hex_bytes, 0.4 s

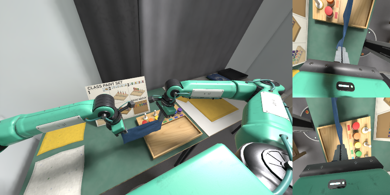R 80 465 341, -20 98 -8, -39 -1 92, 2. L -111 464 264, 20 98 9, 39 0 -92, 2. Base. Camera 643, 0 66 75, 100 0 0

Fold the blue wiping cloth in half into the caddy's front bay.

4AA84375E800800800F92B487BC8D2800800800FD3800800800
